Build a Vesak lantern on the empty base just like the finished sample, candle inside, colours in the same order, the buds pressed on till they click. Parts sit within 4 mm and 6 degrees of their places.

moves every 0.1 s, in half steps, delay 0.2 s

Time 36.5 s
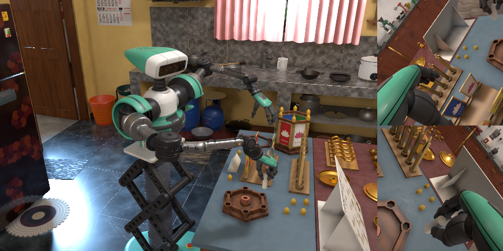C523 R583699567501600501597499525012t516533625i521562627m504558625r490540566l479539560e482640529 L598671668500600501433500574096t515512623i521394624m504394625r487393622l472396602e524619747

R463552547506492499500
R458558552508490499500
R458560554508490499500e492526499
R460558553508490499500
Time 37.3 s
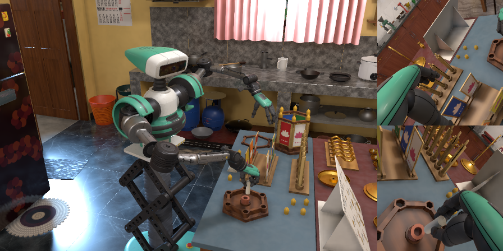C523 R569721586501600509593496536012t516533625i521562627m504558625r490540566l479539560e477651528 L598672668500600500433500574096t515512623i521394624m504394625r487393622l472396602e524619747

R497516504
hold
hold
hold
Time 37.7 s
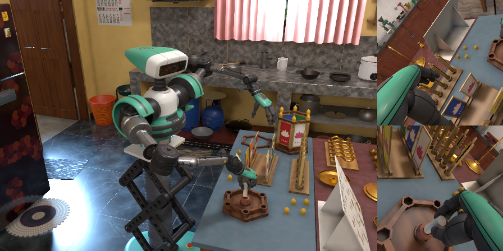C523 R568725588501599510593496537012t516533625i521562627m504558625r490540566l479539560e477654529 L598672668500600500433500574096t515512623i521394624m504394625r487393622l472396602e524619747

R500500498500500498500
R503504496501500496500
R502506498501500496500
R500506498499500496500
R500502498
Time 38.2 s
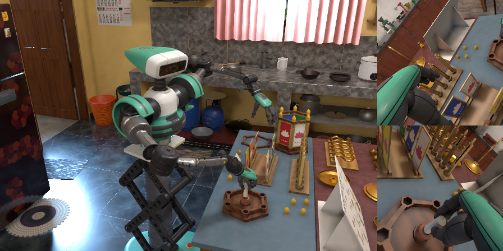C523 R568726587503599510593494537012t516533625i521562627m504558625r490540566l479539560e477654529 L598672668500600500433500574096t515512623i521394624m504394625r487393622l472396602e524619747

hold
hold
R500506502
R500512502
R500516500
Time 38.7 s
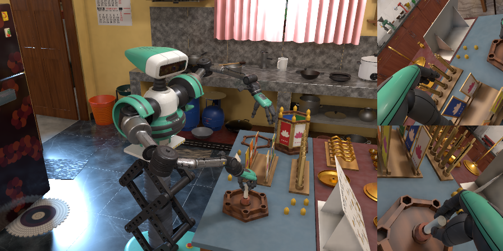C523 R568726587504599510593493537012t516533625i521562627m504558625r490540566l479539560e477655529 L598671668500600500433500574096t515512623i521394624m504394625r487393622l472396602e524619747

R500518500
R500522500
R500520500
R500512500502500500500
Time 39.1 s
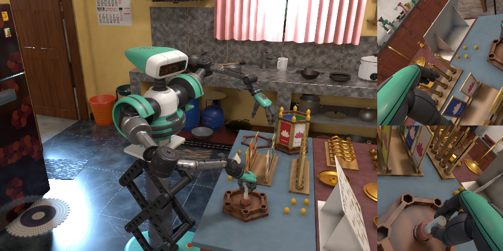C523 R568730587504599510593493537012t516533625i521562627m504558625r490540566l479539560e477657530 L598671668500600500433500574096t515512623i521394624m504394625r487393622l472396602e524619747

hold
hold
Rt499502499i500496499m500501500
Rt500501500i500499500m500500501
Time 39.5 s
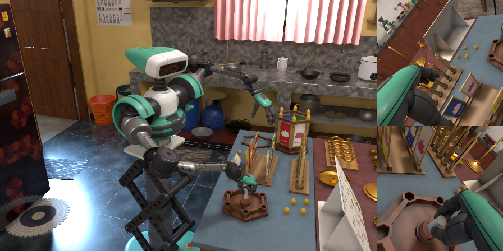C523 R568732587504599511593493537012t516533625i521562627m504558625r490540566l479539560e477658530 L598671668500600500433500574096t515512623i521394624m504394625r487393622l472396602e524619747

R500502500t500499500i500501500m500501500
Ri499502500
Rt500499500i499502500m500501500
Rt500498500i499502500m500502500
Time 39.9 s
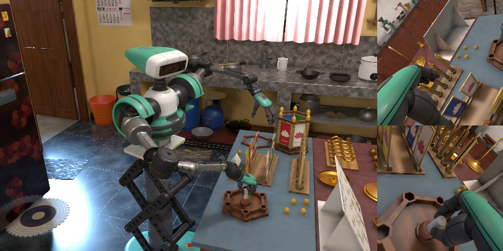C523 R568733587504599511593493537015t516531625i521563627m504559626r490540566l479539560e477658530 L598671668500600500433500574096t515512623i521394624m504394625r487393622l472396602e524619747

Rt500495500i500506500m500506500
Rt500491500i502509499m501511500
Ri503507499
Rt500496499i503503499m502506500
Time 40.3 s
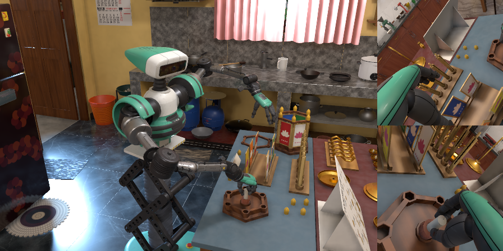C523 R568733587504599511593493537023t515528625i520568627m504563625r490540566l479539560e477658530 L598672668500600500433500574096t515512623i521394624m504394625r487393622l472396602e524619747

Ri502500499
hold
hold
hold
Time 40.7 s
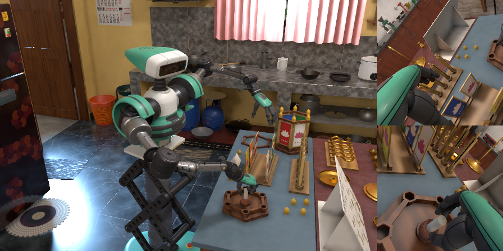C523 R568733587504599511593493537034t515522624i524572625m506571625r490540566l479539560e477658530 L598672668500600500433500574096t515512623i521394624m504394625r487393622l472396602e524619747

hold
Ri500499500 Lr500502500
Li501500500m501500500r500520501l501508504
Li502500500r501552487l503537506
Li502500500m502500500r502562457l507561486
Lr502541447l506553460
Lr502514461l505526456
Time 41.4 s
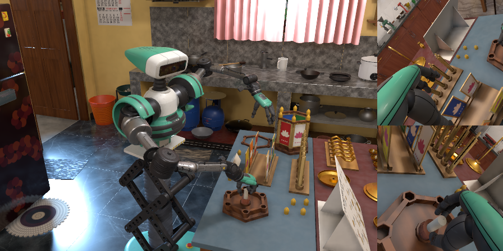C523 R568733587504599511593493537034t515522624i524571625m506571625r490540566l479539560e477658530 L598672668500600500433500574096t515512623i523395624m505394625r488446606l474435607e524619747

Lr501501488l501504474
Lr500500498l500500492
R500496500 L502498500t500498501i501506501m500503500r500500497l500500495
R500480500 L512492502500496500500t500492501i501511501m500508500
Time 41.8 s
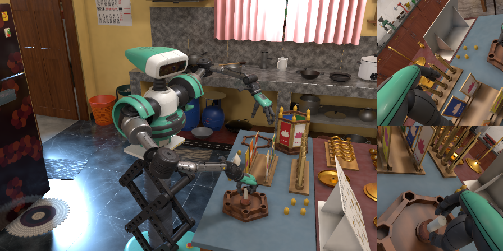C523 R568733587504599511593493537034t515522624i524571625m506571625r490540566l479539560e477658530 L598671668500600500433500574096t515512623i523394624m506394625r490460570l479461564e524619747

R498460498e499474490 L524488502500492500500t500489501i500514501m500512500
R493446493500502502500 L546498501500486498500t500488501i500512500m500512500
R484440484500504502500 L568514502500482498500t500488500i500511500m500512500
R467444463500508502500 L586526505500476498500t500488500i500511500m500512500
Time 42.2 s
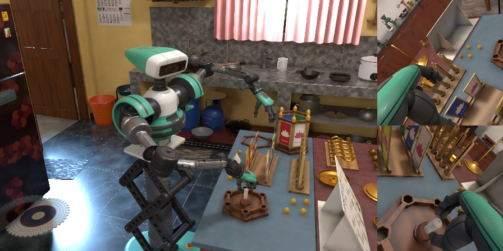C523 R568726587504599510593493536034t515522624i524571625m506571625r490540566l479539560e476654528 L603670669500600500429500570079t515501624i524410626m506406625r490460566l479461560e528621746

R446450439498514502500 L596530504501472496500t500488500i500512500m500512500
R434454427497516504500 L600530505501470496500t500488500i500510500m500512500
R430454425499516504500e414468465 L602532505501470496500t500490500i500505500m500506500
R431454423499518504500e409464470 L604532505501470496500t500497500i500503500m500505500
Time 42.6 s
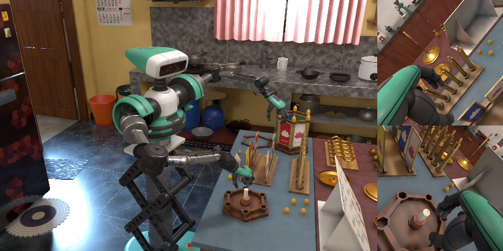C523 R558714576504600509596494528034t515522624i524571625m506572625r490540566l479539560e463648520 L623676670501600501417501556049t515487625i524424626m506421625r490460566l479461560e540631740

R433456423499518504500e406468478 L604532505501470494500t500497500m500503500
R432456425499518504500e405472486 L600532505503470494500i500503500m500502500
R432454425497516504500e402474492 L594528504503472494500t500489498i499506499m500505499r500499498l500499498
R430454425497516504500e403476500 L583526502501476494500t500498500i500501500m500501500r500499500l500500499
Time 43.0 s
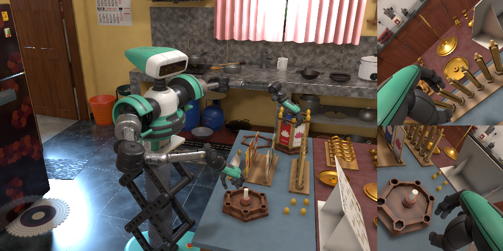C523 R544705559503600508599495515034t515522624i524571625m506572625r490540566l479539560e443641515 L645683672503600501407502537040t515481625i524427626m506426625r490460566l479461560e552644729

R431454423497518504500 L566524502501482496500t500501500i500498500
R431454423497518504500 L542522502501488496500r500500501l500500501
R430456425499518504500 L520524503
R430454425499516504500 L508516503
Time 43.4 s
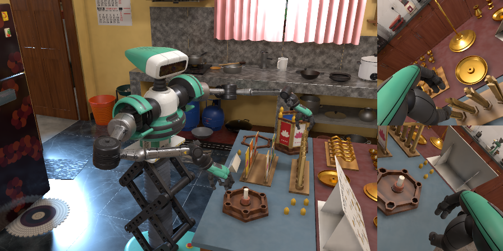C523 R529695543503600505600497502034t515522624i524571625m506571625r490540566l479539560e423637516 L659688673504600502403503524037t515479624i524427625m506427625r490459566l478461559e559651718

R433452423497516504500 L502506500
R433454423497518504500
R433454423497518504500
R431454421497518504500
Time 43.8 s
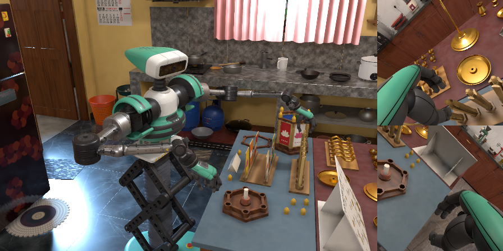C523 R515685527502600504599498490034t515522624i524571625m506572625r490540566l479539560e405636522 L660691673505600502403504523038t515480624i524427625m506427625r490459566l478461560e559651717

R431454423498518502500 L500498502500498500500
R434456426498516502500
R438456430497516504500e468506524
R446462439497514504500e477508517
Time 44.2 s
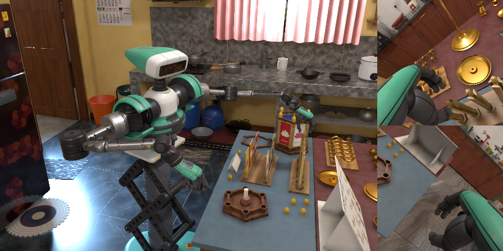C523 R500675511501600502597499477034t515522624i524571625m506571625r490540566l479539560e394636529 L660690673505600502403504522038t515480624i524427625m506427625r490459566l478461560e559651717

R457472449498512502500e482508515
R471492465
R483510481498504502500
R491510491
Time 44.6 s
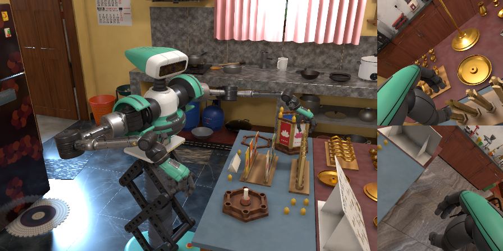C523 R491670500501600501595500469034t515522624i524571625m506572625r490540566l479539560e389637532 L660690673505600502403504522038t515480624i524427625m506427625r490459566l478461560e559651717

hold
hold
hold
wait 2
R500500502
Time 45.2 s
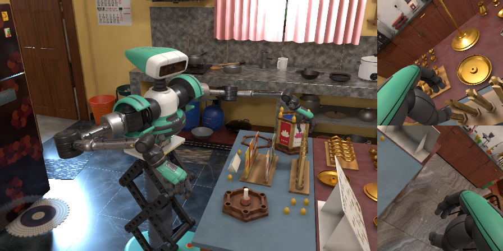C523 R490671499500600500595500468034t515522624i524571625m506571625r490540566l479539560e389637533 L660690673505600502403504522038t515480624i524427625m506427625r490459566l478461560e559651717

hold
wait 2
L502516500
L504532503
L504544503
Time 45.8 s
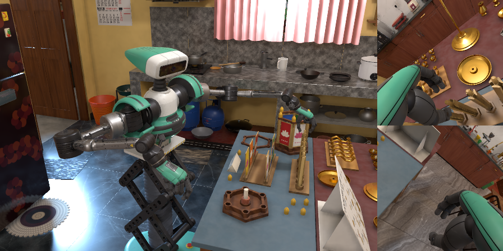C523 R490671499500600500595500468034t515522624i524571625m506572625r490540566l479539560e389637533 L660691673505600502403504522038t515480624i524427625m506427625r490459566l478461560e559652717

L504548503502500498500
L502550502
L498546500
L498538500
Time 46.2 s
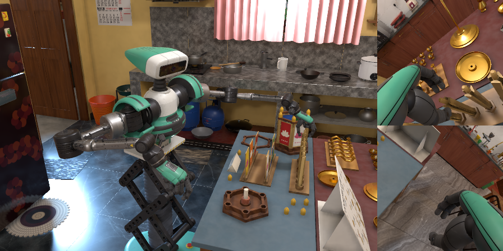C523 R490671499500600500595500468034t515522624i524571625m506571625r490540566l479539560e389637533 L661700674505600503403504523038t515480624i524427625m506427625r490459566l478461560e559655716

L500528500
L500516502
L500504500
hold
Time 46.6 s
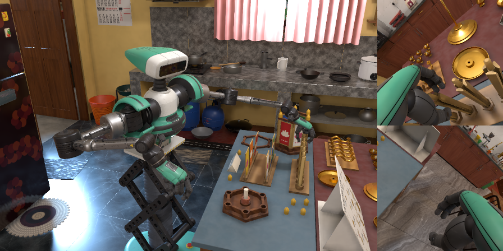C523 R490671499500600500595500468034t515522624i524571625m506571625r490540566l479539560e389637533 L660708674505600503403504523038t515480624i524427625m506427625r490459566l478461560e559657716

hold
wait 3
L500498498
hold
hold
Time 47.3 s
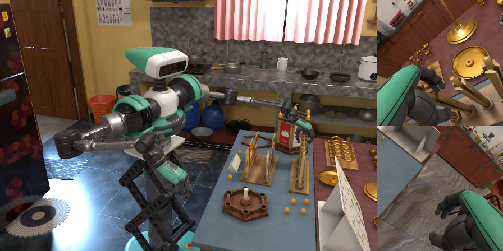C523 R490671499500600500595500468034t515522624i524571625m506572625r490540566l479539560e389637533 L660708674505600503403504523038t515480624i524427625m506427625r490459566l478461560e559657716

hold
Lt501491500i498503500m498504501
hold
Lt501492500i498504500m498504501
Li499504500m499504501
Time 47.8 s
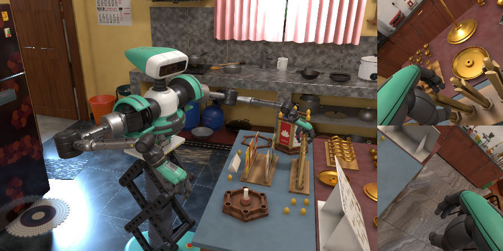C523 R490671499500600500595500468034t515522624i524571625m506571625r490540566l479539560e389637533 L661708673505600503403504523029t516473624i522429625m504430626r490459566l478461560e559657716

Li500504500m499504501
Li500504500m500504501
Lm500504500
Lm500505499
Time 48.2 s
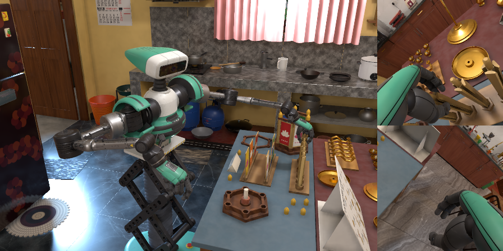C523 R490671499500600500595500468034t515522624i524571625m506572625r490540566l479539560e389637533 L661708673505600503403504523021t516470624i521434625m503434627r490459566l478461560e559657716

Lm500506499
Lm500506499
Lm501505499
Lt499498500m501506498
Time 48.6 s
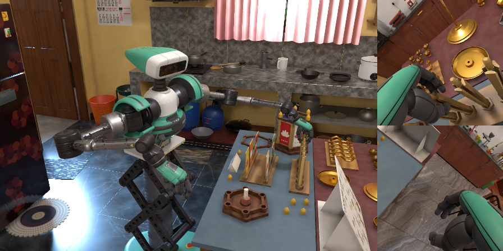C523 R490671499500600500595500468034t515522624i524571625m506571625r490540566l479539560e389637533 L661708673505600503403504523019t516471625i521435625m503439627r490459566l478461560e559657716

L500498500t499496500
L500482502t499494499
L500466502498502502500t499492499
L497460504t498491498
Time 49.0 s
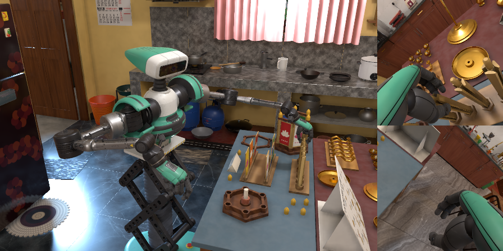C523 R490671499500600500595500468034t515522624i524571625m506571625r490540566l479539560e389637533 L660706673505600503403504523019t516472625i521435625m504441627r490459566l478461560e559656716

L497468504
L500480502
hold
hold
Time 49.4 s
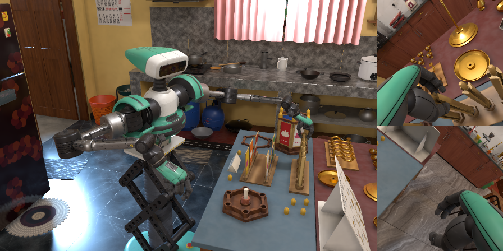C523 R490671499500600500595500468034t515522624i524571625m506571625r490540566l479539560e389637533 L660700674505600502403504523017t516470625i521435625m504439627r490459566l478461560e559654717

hold
L500480500500502500500e502486502
L500458500500506500500
L500436500500510500500
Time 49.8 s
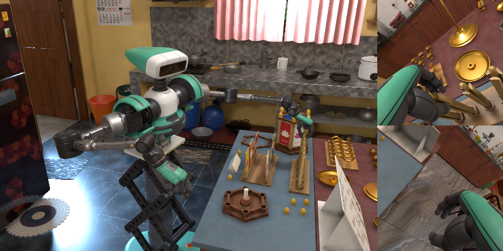C523 R490671499500600500595500468034t515522624i524571625m506571625r490540566l479539560e389637533 L660699674504600502403504524017t516470625i521435625m504439627r490459566l478461560e559653717

L498424500500514500500
L500406500500516500500
L500396500500518500500
L498390498500518500500
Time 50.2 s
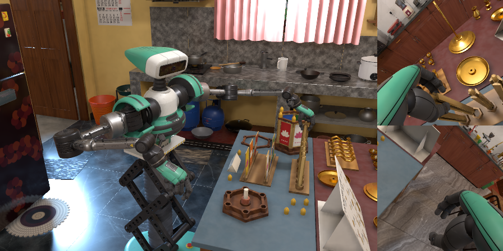C523 R490671499500600500595500468034t515522624i524571625m506571625r490540566l479539560e389637533 L660683674505600502406504533017t516470625i521435625m504439627r490459566l478461560e560649717

L497390495500520500500
L488394486502526500500
L478402472500530500500
L466424459500534500500
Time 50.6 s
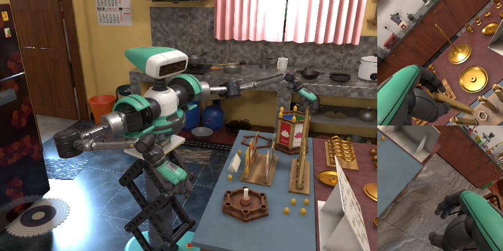C523 R490671499500600500595500468034t515522624i524571625m506571625r490540566l479539560e389637533 L659660673505600501412504547017t516470625i521435625m504439627r490459566l478461560e563643713

L457450447500536500500
L449478436500536500500
L444500429500536500500e497506504
L438518424500536502500
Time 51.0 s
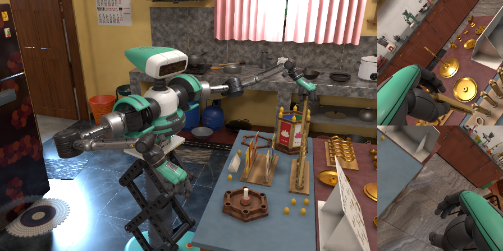C523 R490671499500600500595500468034t515522624i524571625m506571625r490540566l479539560e389637533 L651649661506600500427504568017t516470625i521435625m504439627r490459566l478461560e565641709

L435526422500538502500
L433532419498538502500
L433532419498536500500
L433532417498536500500
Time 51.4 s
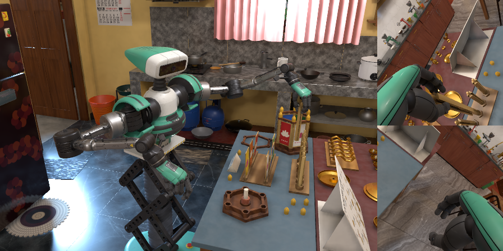C523 R490671499500600500595500468034t515522624i524571625m506571625r490540566l479539560e389637533 L638653644505600499448504585017t516470625i521435625m504439627r490459566l478461560e564644710

L433532417500536502500
L435532418500538502500
L435532420500538500500e509516469
L433532419498536500500e507518469
